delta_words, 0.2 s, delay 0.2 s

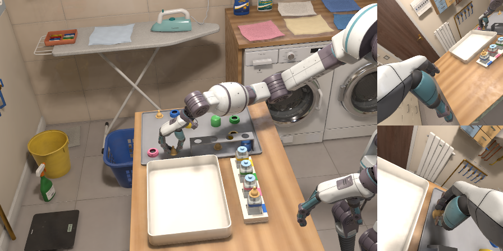R -144 1206 1438, 1 100 0, -99 1 11, 19, tips 22 37 153, 34 76 155, 9 76 155. L 323 916 771, 0 100 -1, 99 0 -13, 119, tips 21 14 152, 30 -130 154, 6 -130 154. Base. Camera 1268, -4 60 80, 100 6 0

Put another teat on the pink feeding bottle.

R right 37 up 47 near 31 tipaway 1 ccw 7 close 15t500503500i500499500m500499500 B500500500
